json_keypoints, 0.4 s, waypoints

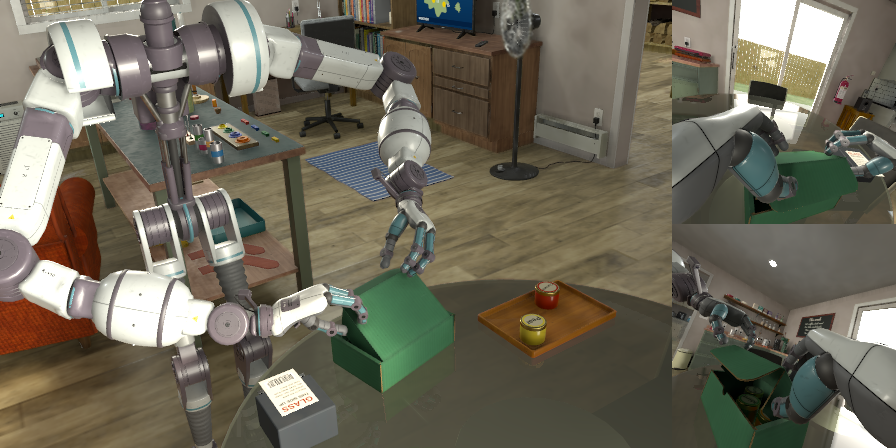R 615 150 129, 13 75 -65, 42 55 72, 39, tips 21 29 153, 30 90 155, 6 87 154. L 543 321 176, 28 -70 -66, -96 -21 -18, 49, tips 22 -23 153, 30 -92 155, 6 -93 154. Camera 1587 -344 881, -81 40 -43, 48 88 -8
{"right": {"points": [599.4, 60.2, 206.6, 602.5, 133.9, 107.5, 627.2, 166.4, 149.9], "thumb": [21.3, 29.0, 153.1], "index": [30.0, 89.7, 154.7], "middle": [6.0, 86.5, 154.3]}, "left": {"points": [509.3, 405.1, 254.9, 510.1, 313.7, 170.0, 575.9, 328.4, 182.5], "thumb": [21.8, -23.5, 153.1], "index": [30.0, -92.5, 154.8], "middle": [5.9, -92.6, 154.4]}}

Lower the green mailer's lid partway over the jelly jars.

{"right": {"points": [599.2, 60.8, 206.1, 602.6, 134.8, 107.5, 626.7, 166.6, 148.9], "thumb": [22.2, 29.4, 153.2], "index": [30.0, 87.6, 154.6], "middle": [6.0, 86.0, 154.3]}, "left": {"points": [521.0, 375.7, 242.5, 521.2, 282.9, 159.0, 587.2, 300.9, 167.6], "thumb": [22.1, -23.8, 153.1], "index": [30.0, -92.4, 154.8], "middle": [5.9, -92.3, 154.3]}}
